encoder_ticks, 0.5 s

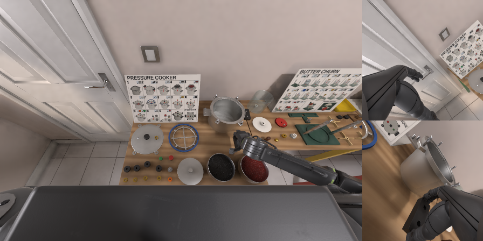R joints 0 67 -46 125 2 -64 67, 368 -307 75, 0 -21 -98, 100 -3 0, 66, tips 13 0 105, 20 79 106, 6 79 105, -9 35 48, -18 34 43. L joints 55 132 -30 118 124 -68 4, 303 442 544, 0 0 -100, -100 0 0, 81, tips 13 11 103, 20 -89 104, 5 -90 105, -9 -33 56, -18 -32 51. Torso joints 889. Base. Head 0 58. Camera 120 0 694, 53 0 -85, 0 -100 0
2053,2809,1530,3474,2070,1320,2809,66,13,0,105,20,79,106,6,79,105,-9,35,48,-18,34,43,2670,3545,1707,3394,3457,1279,2092,81,13,11,103,20,-89,104,5,-90,105,-9,-33,56,-18,-32,51,889,0,0,2048,2047,2708

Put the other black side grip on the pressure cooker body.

2212,2785,1565,3579,2237,1126,2727,51,14,35,101,19,60,105,5,61,103,-9,35,48,-18,35,43,2669,3545,1709,3393,3457,1278,2092,81,13,10,103,20,-89,104,5,-90,105,-9,-33,56,-18,-32,51,888,0,0,2048,2047,2708
